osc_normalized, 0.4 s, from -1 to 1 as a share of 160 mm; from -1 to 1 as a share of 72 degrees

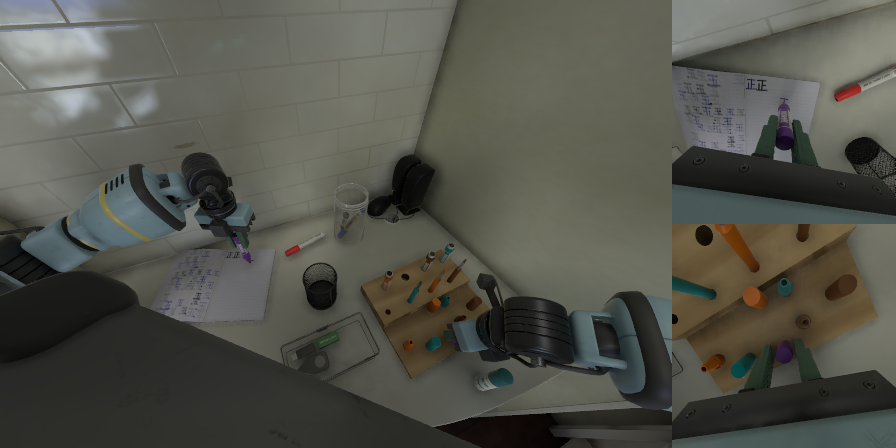R 414 -181 39, 22 12 -97, 47 -88 0, 30. L 437 377 105, 0 0 -100, 25 -97 0, 19. Base. Head 19 48. Camera 184 25 570, 63 22 -74, 32 -95 0

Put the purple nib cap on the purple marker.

[-0.002, -0.002, -0.006, 0.001, -0.003, 0.000, 1.00, -0.024, -0.009, 0.024, 0.000, 0.000, 0.000, 1.00, 0.000, 0.000, 0.000, 0.000, 0.000]
